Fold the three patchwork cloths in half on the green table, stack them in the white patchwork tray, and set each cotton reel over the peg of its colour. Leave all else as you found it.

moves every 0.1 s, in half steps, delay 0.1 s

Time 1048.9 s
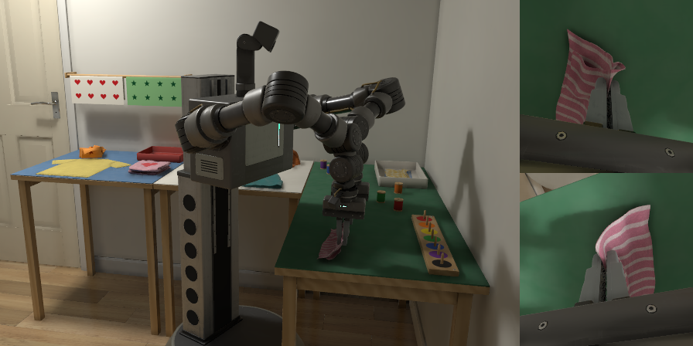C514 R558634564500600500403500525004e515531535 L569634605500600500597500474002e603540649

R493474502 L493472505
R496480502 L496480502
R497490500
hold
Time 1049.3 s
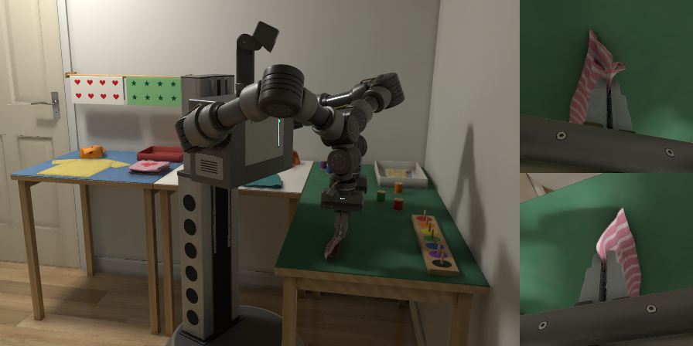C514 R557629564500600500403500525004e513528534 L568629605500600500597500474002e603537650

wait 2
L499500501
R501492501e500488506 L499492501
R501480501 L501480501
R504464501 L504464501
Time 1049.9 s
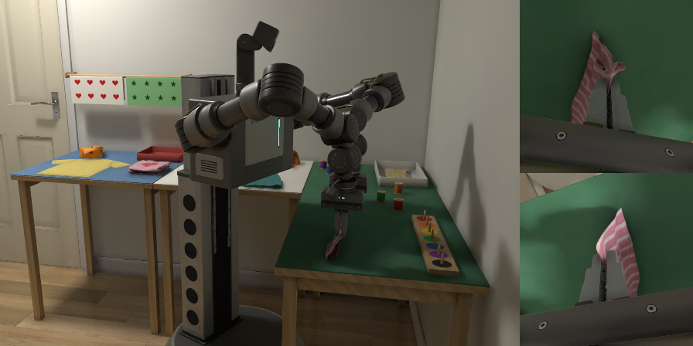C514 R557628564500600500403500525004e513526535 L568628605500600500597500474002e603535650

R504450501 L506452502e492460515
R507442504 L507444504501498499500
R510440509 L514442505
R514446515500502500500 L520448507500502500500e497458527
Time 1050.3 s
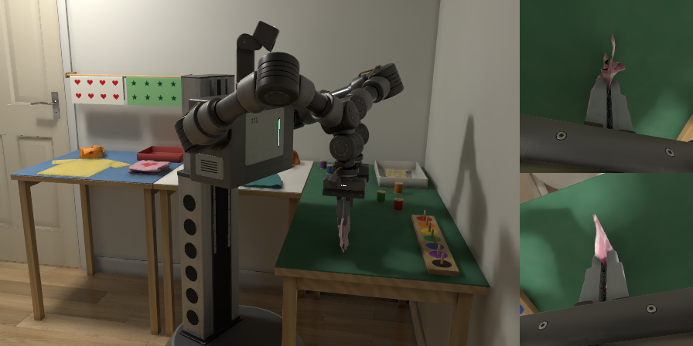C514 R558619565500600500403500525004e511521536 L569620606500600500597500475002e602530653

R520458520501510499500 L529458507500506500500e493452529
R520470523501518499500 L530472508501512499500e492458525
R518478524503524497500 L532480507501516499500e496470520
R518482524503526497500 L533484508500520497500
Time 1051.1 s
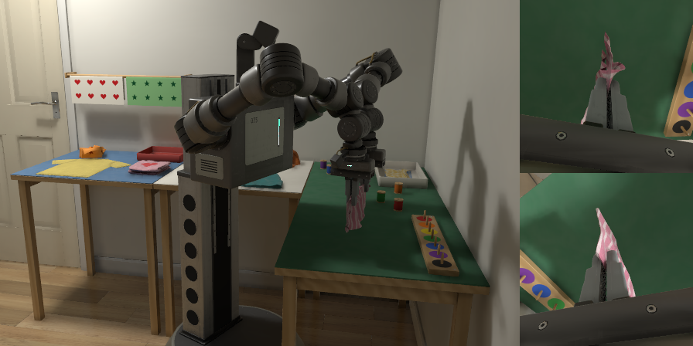C514 R566609574503600502413502550004e514516543 L584609609503600501589498454002e602518663

R522490530503524497500 L559488515500526494500
R522490530503524497500e515496522 L559488515501526496500
R522490530501524496500 L560488513501528496500
R523488531501524496500 L560486513501528496500
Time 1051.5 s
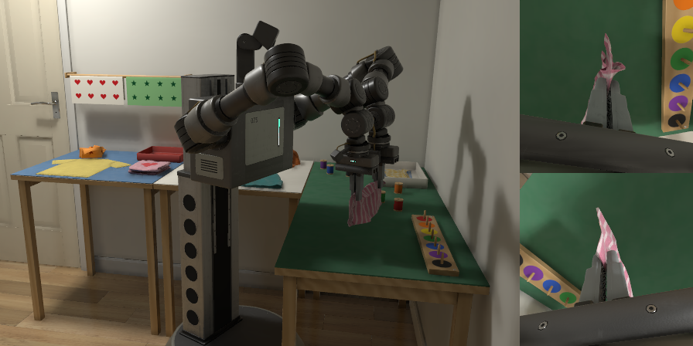C514 R571607580506600503422503563004e517516547 L595607612506600500579495440002e604516669

R523490531503522497500 L559488515500528494500
R519490527503520497500 L553488512501524496500
R515494519501516499500 L542492510500520497500
R508494512501510499500 L526494507500512497500
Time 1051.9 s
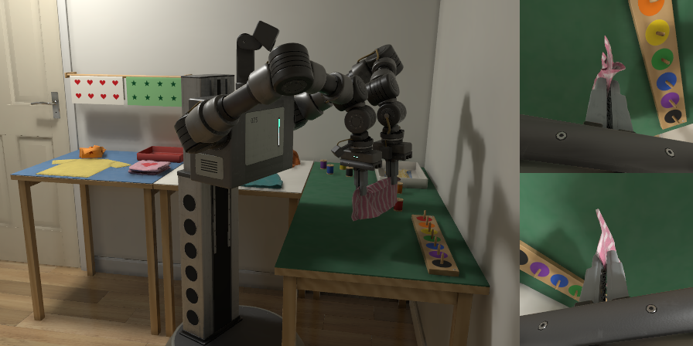C514 R574605585508600503431503572004e519516549 L605605614508600500569494428002e605515672

R503498505
hold
R500500500
hold
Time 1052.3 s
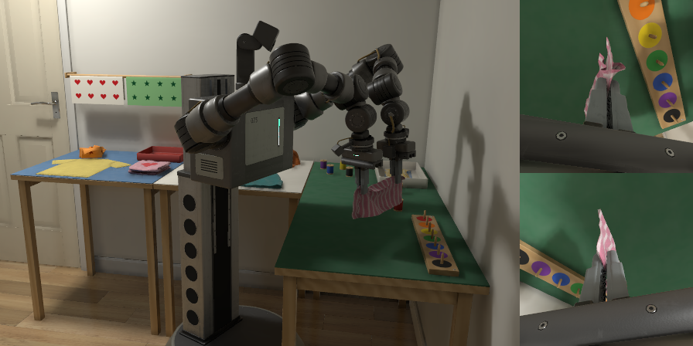C514 R575605586508600503433503574004e520516550 L607605615509600499567493426002e605515674

hold
hold
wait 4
B500500501
B500500510
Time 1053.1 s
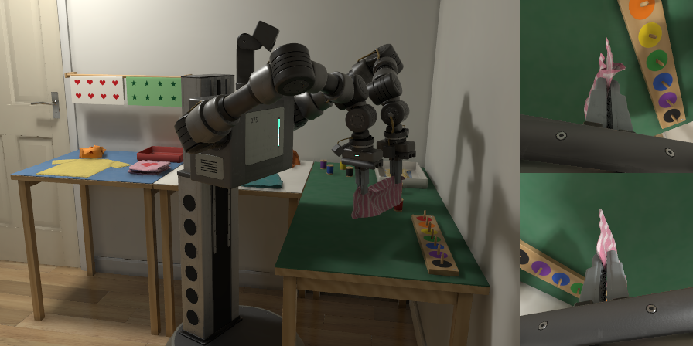C514 R575605586508600503433503574004e520516550 L607605615509600499567493426002e605515674

B500500526
B500500541
R503500505 L503500505499500501500 B500500543
B500500532
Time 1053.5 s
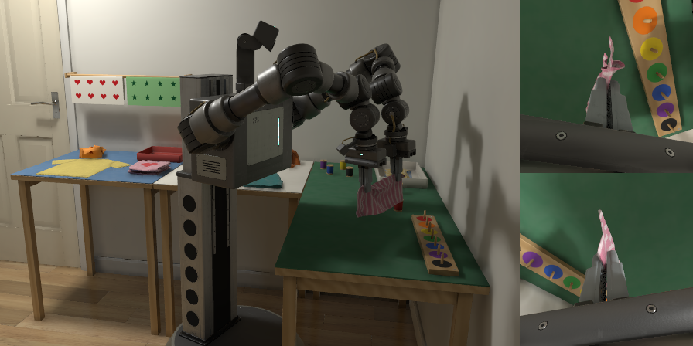C514 R581605594508600504427503568004e530516555 L610605625509600500573493432002e604515686

B500500516
R495500493 L497498495 B501500508
B503500513
L500500497 B505500525
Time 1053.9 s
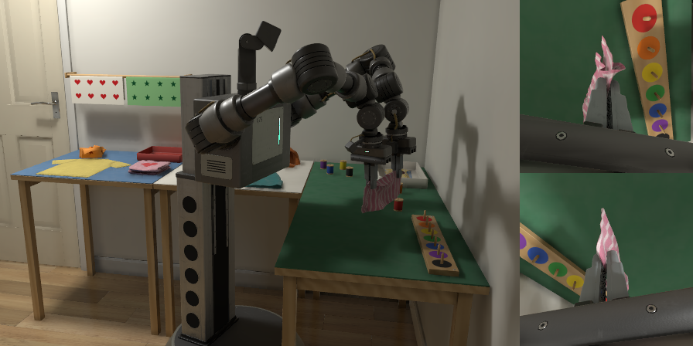C514 R584605599508600504424503565004e534516557 L612605632509600500576493435002e603515691

R505500507 L503502505 B507500536
B508500546
B510501554
B511501561
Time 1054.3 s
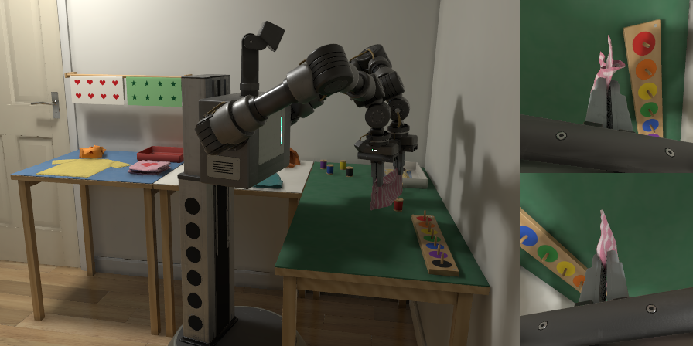C514 R594605611507600505417503555004e552516564 L618605647509600501583493444002e601515706

B513501567
L500500503 B514501572
B515501577
R500500503 B515501580
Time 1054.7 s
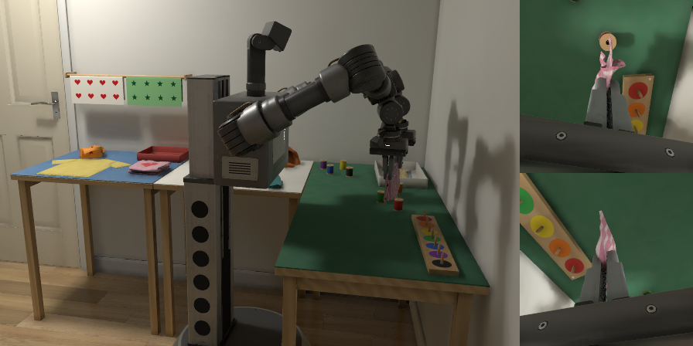C514 R607605633506600507407503538004e576516579 L623605673508600503592493462002e595515729

B515501582
B515501583
B516501583
B515501581
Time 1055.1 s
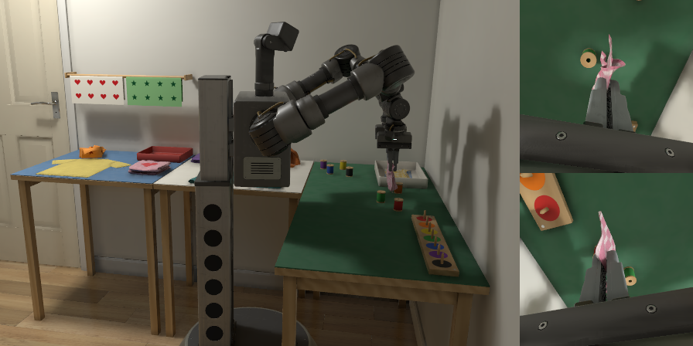C514 R616605662504600508401503514004e599516603 L622605705508600505599493485002e581515752

B515501580
B514501574
B513501570
B511501563
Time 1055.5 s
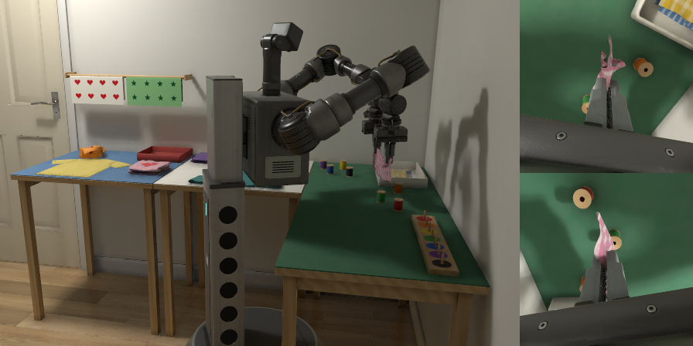C514 R618605691502600509400503492004e614516628 L615605734506600506599493508002e565515771

R500498497 B510501555
B509501547
B508501538
L501500499 B505501528
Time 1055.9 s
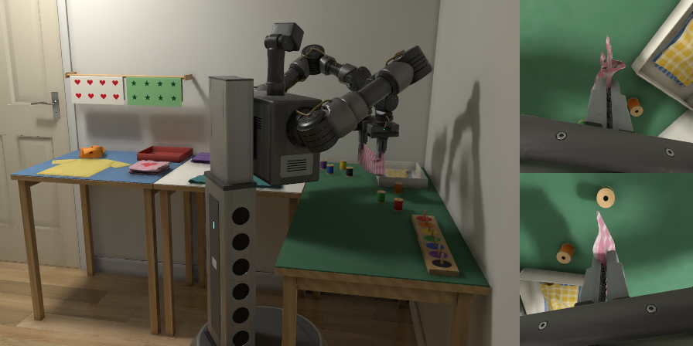C514 R616605711501600509403503476004e621516647 L605605752505600507597493523002e552515780

R500500497 B503500517
R500500494 L501498496 B501500508
hold
hold
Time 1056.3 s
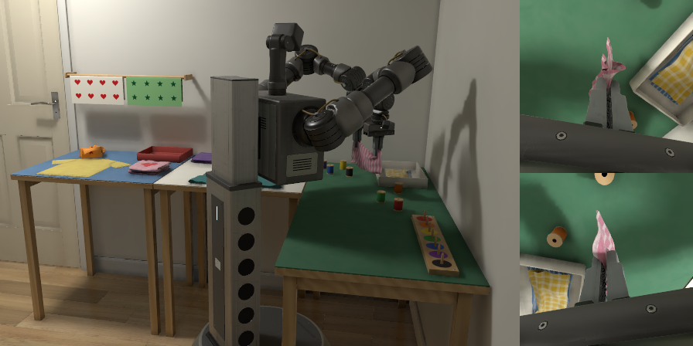C514 R614605716501600509404503472004e622516650 L603605757505600507596493527002e549515782

hold
hold
hold
hold
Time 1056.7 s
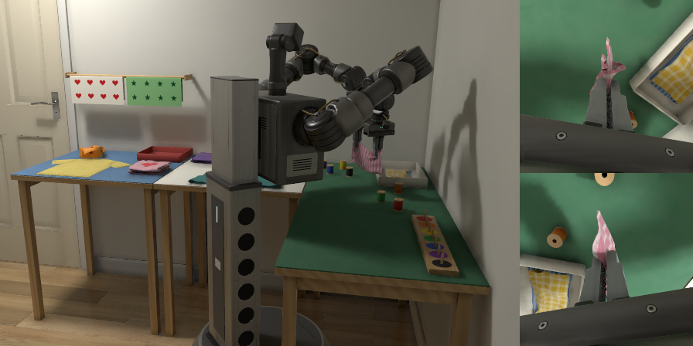C514 R614605716501600509404503472004e622516650 L603605757505600507596493527002e549515782

hold
hold
R501500501 L501500501
R505500510503502500500 L508500509501502499500
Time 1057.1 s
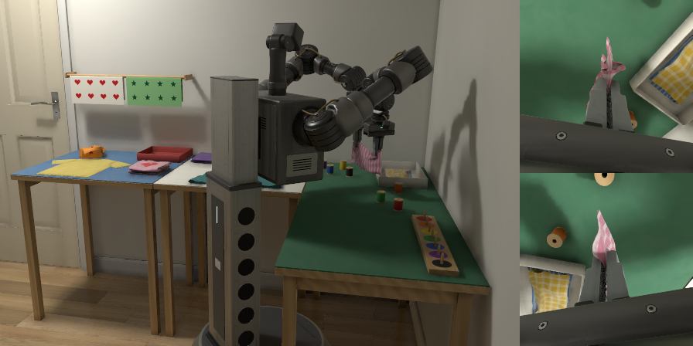C514 R614605716501600509404503472004e622516650 L603605757505600507596493527002e549515782

R508500521503506500500 L518500522503506497500
R513500533506510500500 L529500537504510496500
R518502543508512500500 L537502546507512495500
R520502547508512500500 L540502551507512495500
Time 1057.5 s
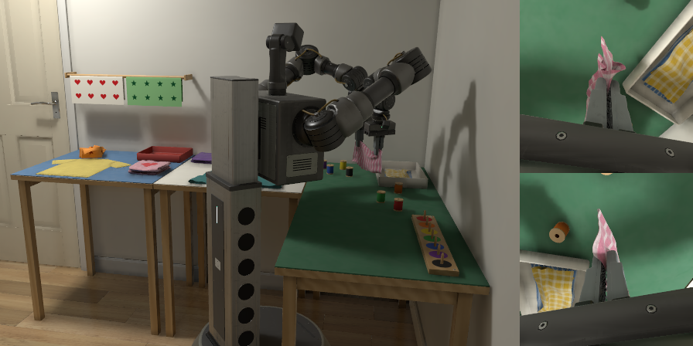C514 R617605721501599512403504478004e622518653 L607605763508599509597491522002e549516782

R523502547508512500500 L543502551507514495500
R523500547508514500500 L543502551505514494500
R521500548511514499500 L543502551507514493500
R520502547510514498500 L543502551508512494500
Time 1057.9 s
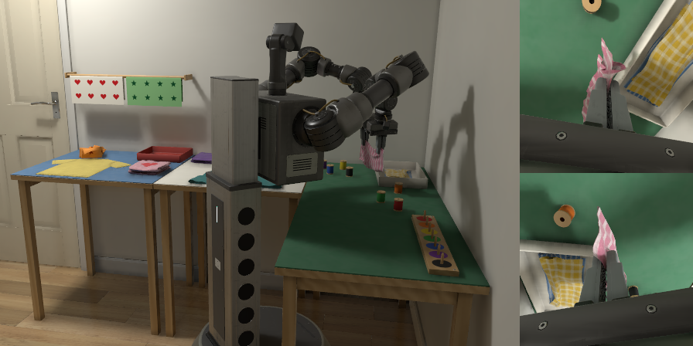C514 R621605730503598518401505487004e621521657 L616605773512599512598487512002e551518782

R520502547510512498500 L543500551508514494500
R523500547508512500500 L541500550507514495500
R521500548510512501500 L543500551505514494500
R521500548510514501500 L543502551505514494500e514524502
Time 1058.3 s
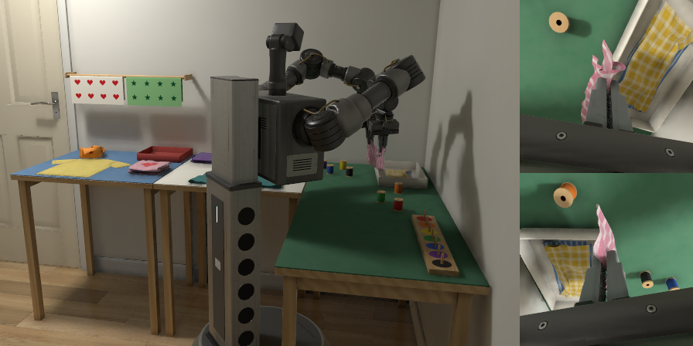C514 R625605739505597523400506495004e620525662 L624605782516598515599483503002e554521781

R521502548510514498500 L543500551507514493500e516530506
R523500547510514498500 L543500551508514494500e516534506
R521500546510514498500 L541502550508512494500e517528499
R521500548511514499500 L541502547508514494500
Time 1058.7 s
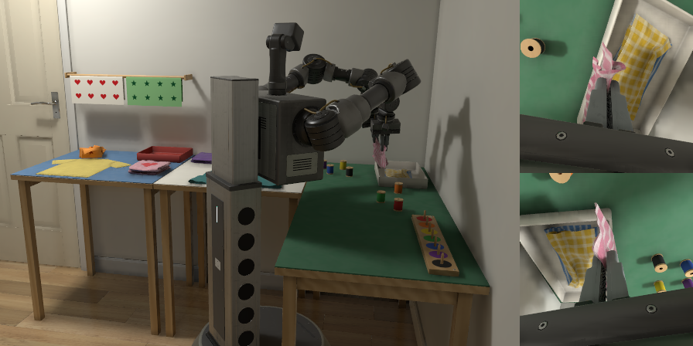C514 R630606748508596529400507505004e618528667 L632606792521596517598480493002e557527782

R523504550511514499500 L541502547507514493500
R523506550511514499500 L538506545507512493500e516532501
R523510550510512498500 L535512545507510493500
R521520548510510498500 L531520544508508494500
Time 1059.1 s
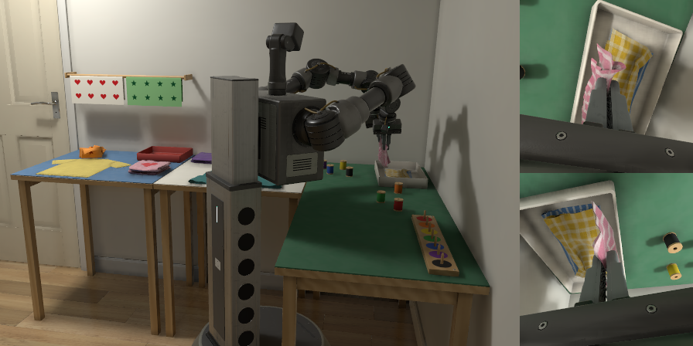C514 R634607758511593534401506514004e616533673 L640607800527594519596476484002e560532781

R520528547510506498500 L531526544509506492500
R515526537508506500500 L525528535507504493500e510538506
R510520528506504500500 L520522526505504494500e503532508
R506512514504502498500 L508512515504502496500e500520508
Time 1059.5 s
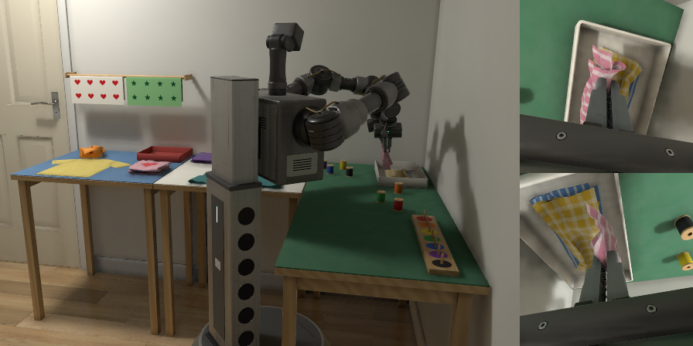C514 R637611765513591538402506518004e613539678 L645612807531592522594473480002e562538781

hold
hold
hold
hold
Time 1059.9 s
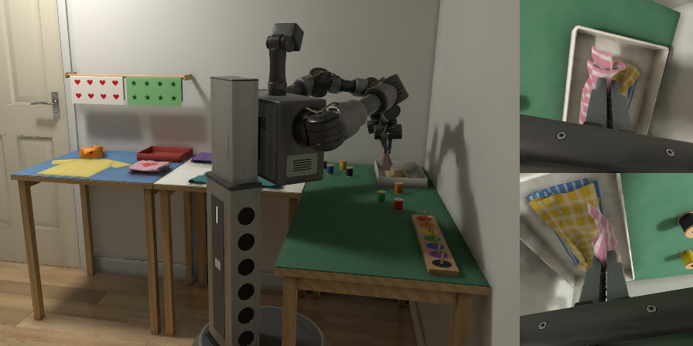C514 R638612766513591539402506518004e613540678 L645612808532592523594472479002e562539782

L500500500
hold
hold
hold
R499506499 L500506500
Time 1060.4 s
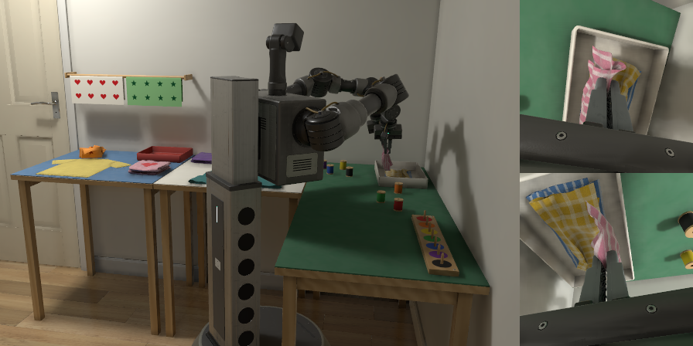C514 R638612766513591539402507518004e613540678 L645612808532592523594472480002e562539782

R499512499 L500512500
R499522499500500503500 L500522500
R499526499e504508498 L500526500
R500530497 L500530500
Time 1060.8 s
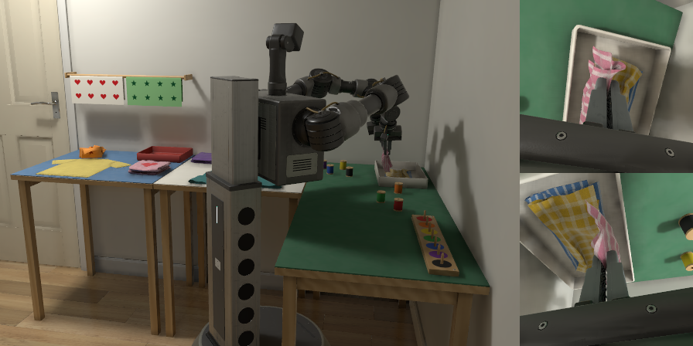C514 R637615766513591539402506518004e614542678 L645615808532592523594472480002e562541782

R500530497 L503530500
R504530496 L506530500
R510526495501500499500 L511528499501502496500
R518524495 L517526496
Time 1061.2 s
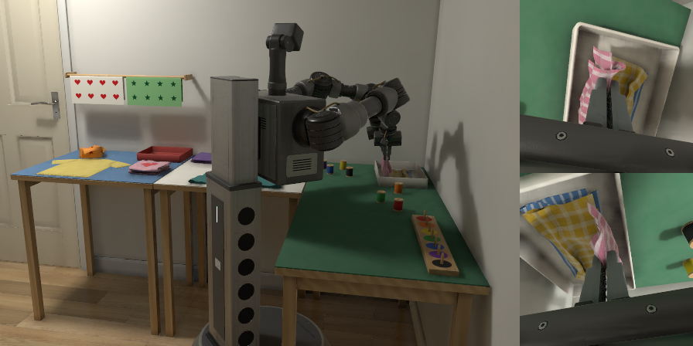C514 R638621765512591539402505518004e615544678 L646621808532592523594472479002e563545782

R520522496503500500500 L520522496502500494500
R522520496503500500500 L522518496502500494500
R524518494 L522518496502500494500
R524518494501500499500 L524518494502500494500
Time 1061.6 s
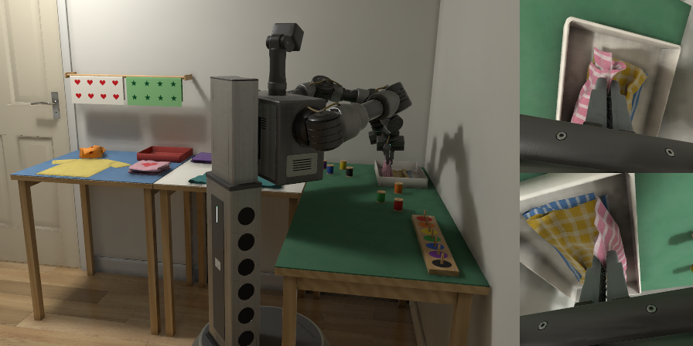C514 R641624764513590541402506518004e617547677 L649625807535590524593469479002e565548781

R522518496501500499500 L524518497504500496500
R524518494 L524520497504500493500
R522520496504500498500 L524520497504500493500
R522520496 L522520496504500493500
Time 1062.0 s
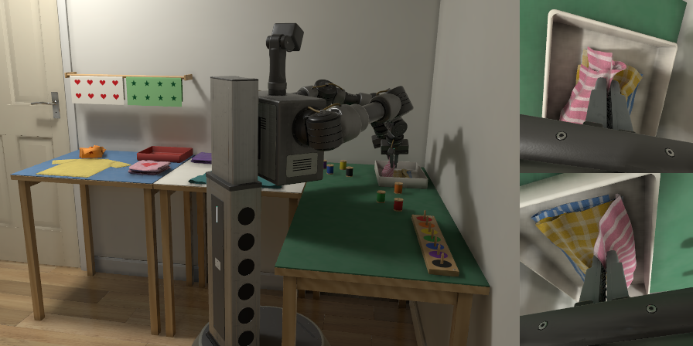C514 R646629763513590542402506518004e619551676 L654629807539588526591466478002e567553779

R522520496 L522518496502500494500
R524518494501502499500 L522518496502500494500
R522520496 L524518497502502494500
R524518494503500497500 L522520496504502493500
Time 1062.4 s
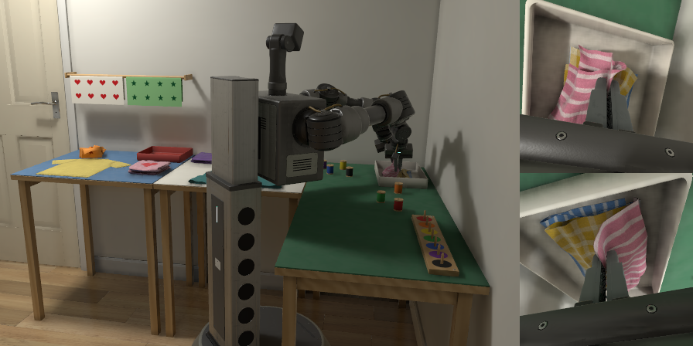C514 R650632763514589543402507519004e620555676 L658632806542587527590463478002e570558776

R525518496 L524516497504500493500
R524516494 L525518496502500494500
R522516496503500500500 L528516496502500494500
R525514496 L527516497502500494500
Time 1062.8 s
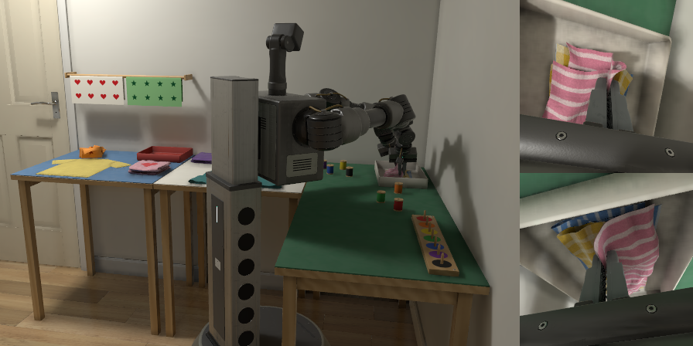C514 R655636762515588544402507519004e620558675 L663636805546584528588460476002e572563771

R527514494 L525514496502500494500
R520512496501500499500 L521510497502500494500
R515508498 L514508496
L507504498
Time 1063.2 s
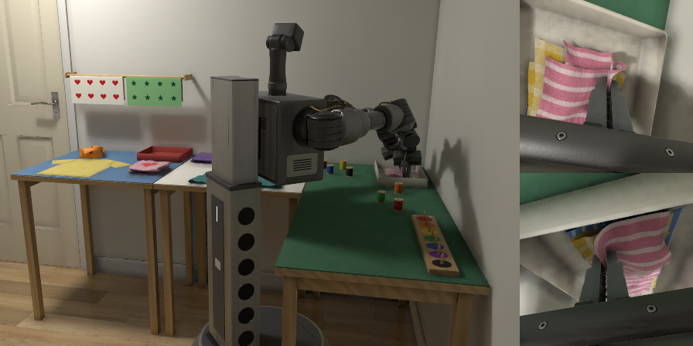C514 R659639761515588545402508519004e621561675 L667638804549582529587457476002e575568766

L504502498501500499500
hold
hold
hold
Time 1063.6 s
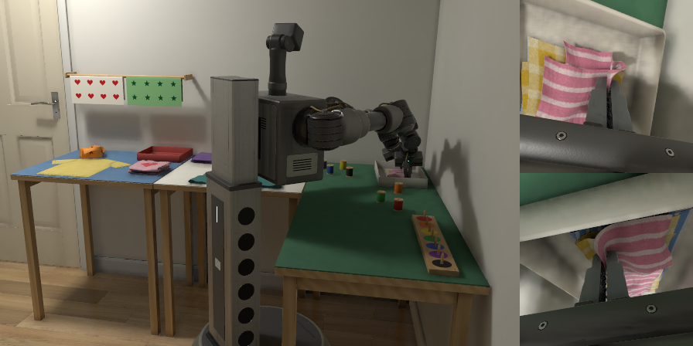C514 R660639761516588545402508519004e620561675 L668639804549582529587457476002e575569765

hold
R504498498501502499510 L504496501500500497511
R511494497504502496534 L510494501500500494535
R518490495505502494500 L516492501501502490500
R522488496507502493519 L521492497503502487534
R525488496507502493500 L524488497503502484500
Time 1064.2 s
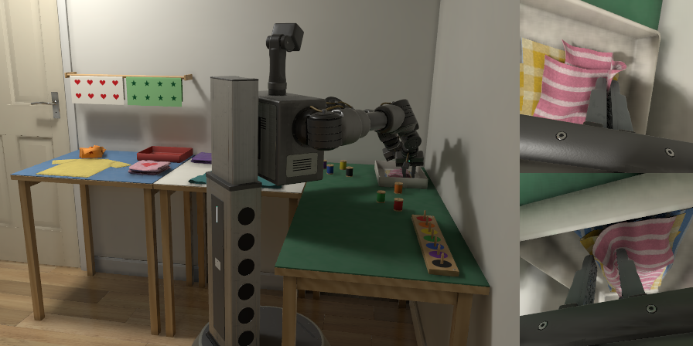C514 R662638760519586547403510520038e623561673 L670638804553580529585453475002e574568767

R524488497507502493500 L525488496502502486500
R520484496505500494500 L518484498501502487500
R514480496504500496500 L514480496500502492511
R507474498 L506474500501500496500
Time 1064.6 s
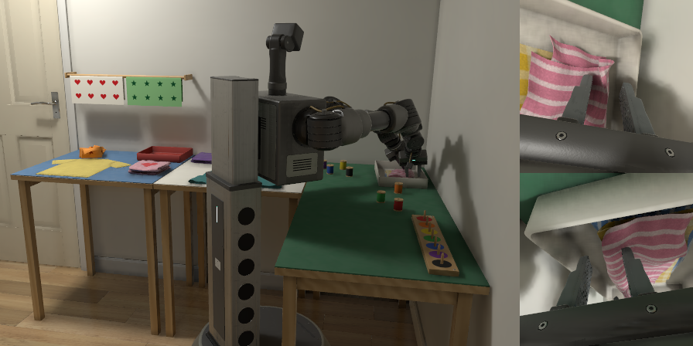C514 R667635760523583550403514522037e625559670 L674636803560574530580446474036e573568770

R497474500 L500474497
R497474500500500500503 L496472499
R496474499e500476497 L496472502
R494474500e497472500 L496474502499500501503
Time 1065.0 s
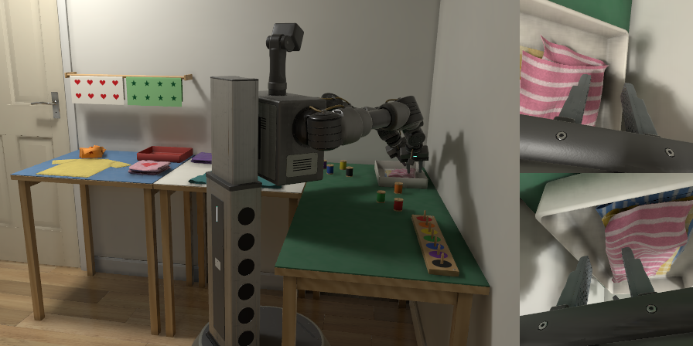C514 R667630760524583551403514522037e625556669 L674630803561573530579445473037e572563771

R494474500e497474500 L494474500
R490476502499500501500e496482502 L492474500500500503500
R487478502497500503503 L487478502499500504500
R485480502 L485480502499500507500
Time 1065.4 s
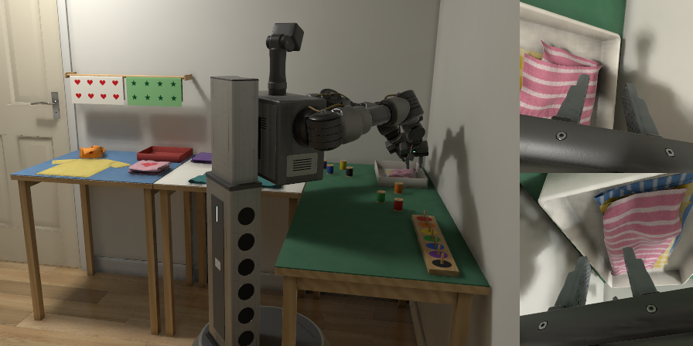C514 R665626760523583550403514522043e624552669 L673626803560574530580446473040e571559773

R485480502497500503500 L483480504499498507504
R482480502 L480480504
R479482503497498503500 L482482502499500504500
R479482503497498503500 L480482504499500504500
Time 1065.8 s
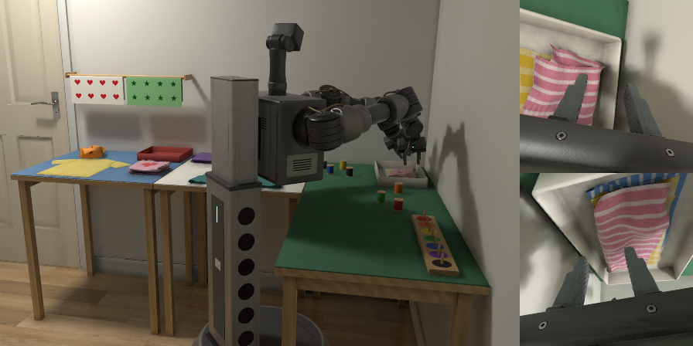C514 R662622760522584549403512521043e624549670 L670622804557577530582449474044e570555775

R480480504497498503504 L480482501499500507500
R482482502497500503500 L480480504499498507500
R480482504497500503500 L482480502500500506504
R479482503497500503500 L480482504500500506500
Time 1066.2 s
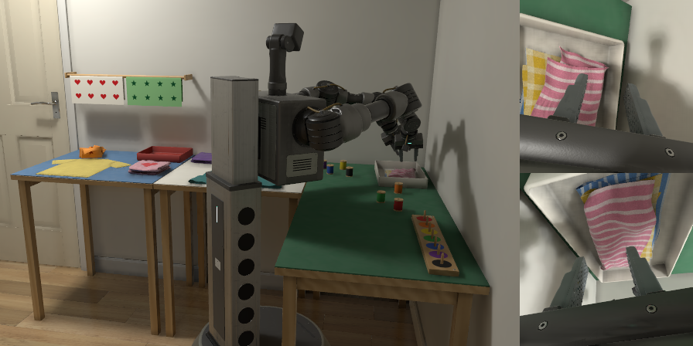C514 R659619761520586548403511520047e622546671 L666618805554579530584452475044e568551777

R482482502497500503503 L480482504499500504503
R482482502497500503500 L480482501498498506500
R482482502 L482482502498498506500
R485484502499500501500 L486484501
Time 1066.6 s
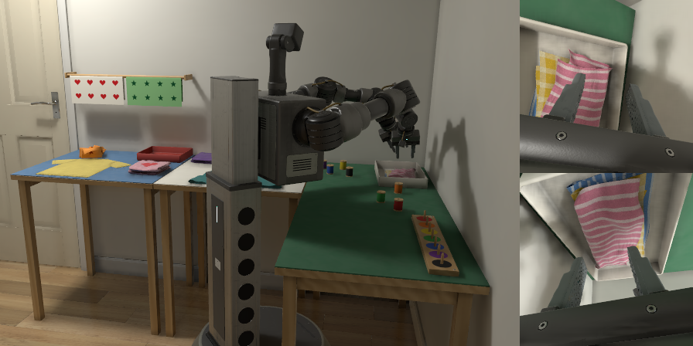C514 R655616762518587547403509520050e621544671 L663616806551581529586455475049e567548778

R489488501499500501500 L490490502500500503500
L494496500500500503500
hold
R500500500
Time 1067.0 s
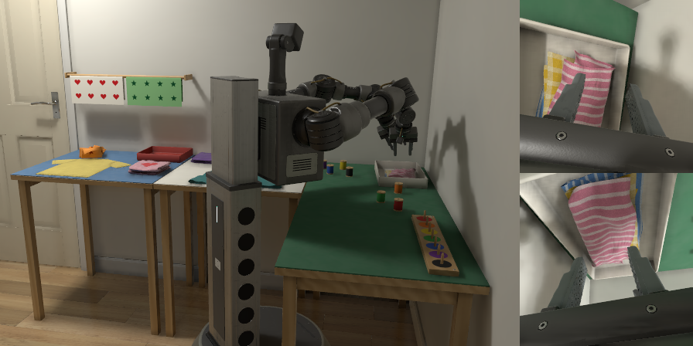C514 R653613762517587546402509520050e620542672 L661613806549582529587457476049e566546778

hold
hold
R498500496499498501500 L489500503497496500500e495490506
R497500489496498502500 L478500507493490502500
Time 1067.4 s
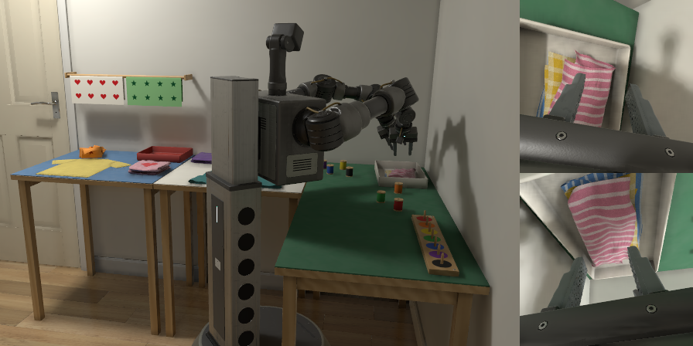C514 R653613762517587546402508520050e620542672 L660614806549582529587457477049e566546779

R496502480493498502500 L464500513488482505500
R492502476492496500500 L455500514486476506500
R490502475490496502500 L450500517485474508500
R490502475490496502500 L451502516483476507500
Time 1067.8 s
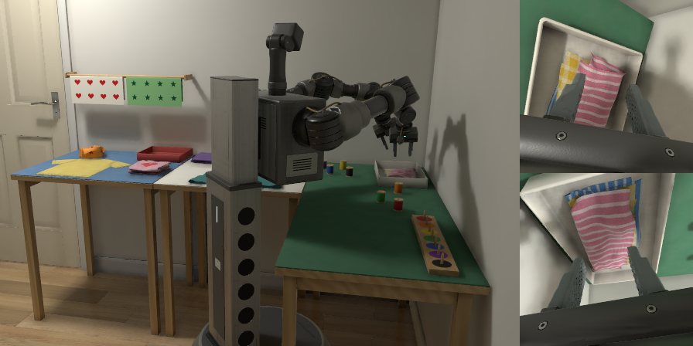C514 R652614758515590542402508517050e621540670 L653614809542586529591459493049e563544781

R491502474490496502500 L450502517483476507500
R491502474490496502500 L450502517483474507500
R491500474489496503500 L451502516483474507500
R493500472489496503500 L450502514483474507500
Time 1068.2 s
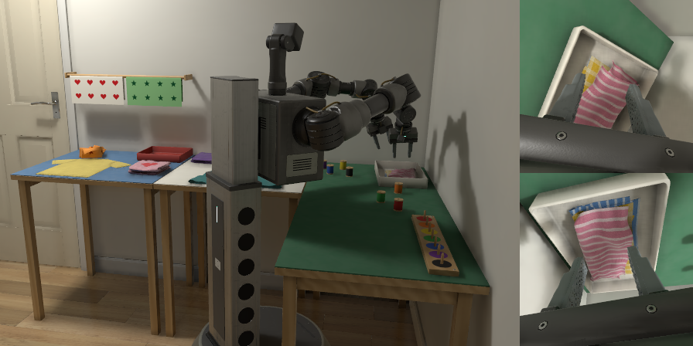C514 R650614753512592536401508514050e621539669 L643614812533591525592463512049e560543786

R493502475490496502500 L450502514483476507500
R491502474490496502500 L450500517483476507500
R490502469489496503500 L451500516485476508500
R488502465486496504500 L451500516485474508500
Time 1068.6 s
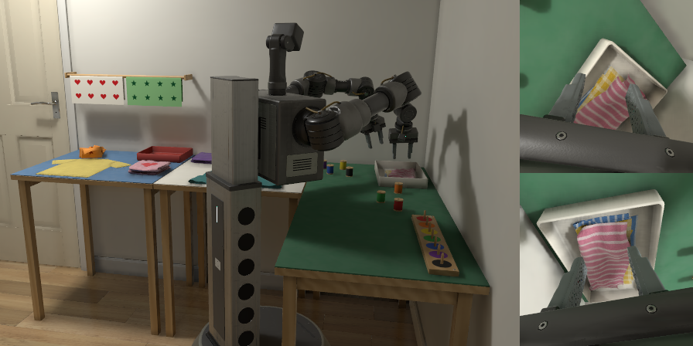C514 R648614748510595530401507511050e621537668 L634614815526595520590469531049e557542790

R488504462485494502500e493482499 L454502513483474507500
R486506461483494504500 L454504513482474508500
R486506461483494504500 L457508512482474508500
R487508464483494504500 L461508511485476508500e492498506
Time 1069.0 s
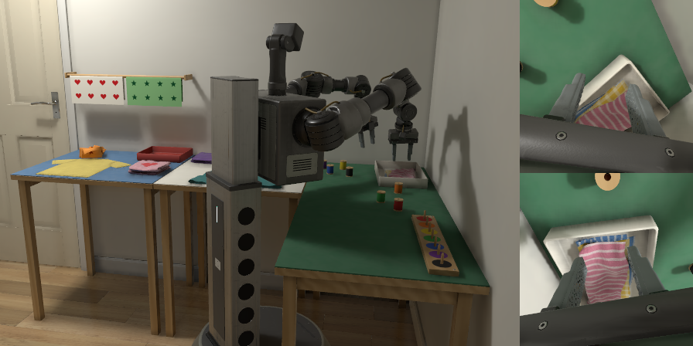C514 R646615742507597522400506507050e620534668 L626615818519597514585477547049e555543792

R489512461483494504500 L455512511486474506500e483494517
R488518460483494504500 L447516514489474509500e473494521
R488522462486496504500 L440522519489472509500e473500524
R490526469489496503500 L443526519492472509500e474502523
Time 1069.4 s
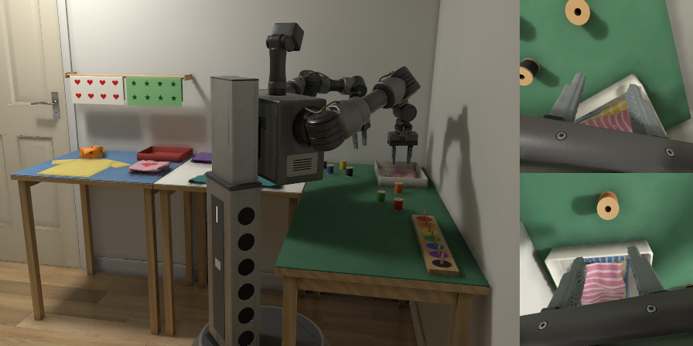C514 R644618734504599511400504503050e620533669 L618617820512599508577485562049e552542794

R493528472489498503500 L446530516492472509500
R493530478489498503500 L448532513492472509500
R493530481490498505500 L448532513491472510500
R493530483492498503500 L451530513492472509500e484508515
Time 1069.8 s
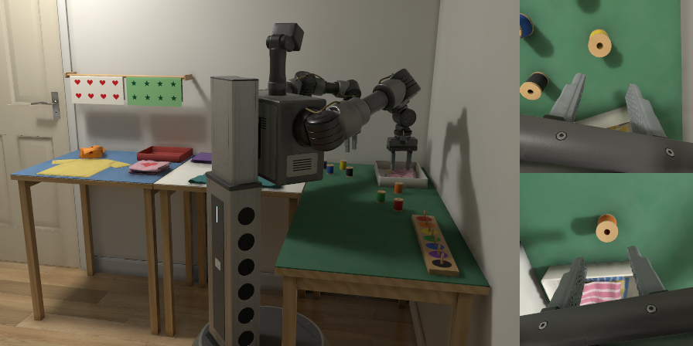C514 R642623730502600504400502501050e620535669 L607623823505600504564493576049e547544799

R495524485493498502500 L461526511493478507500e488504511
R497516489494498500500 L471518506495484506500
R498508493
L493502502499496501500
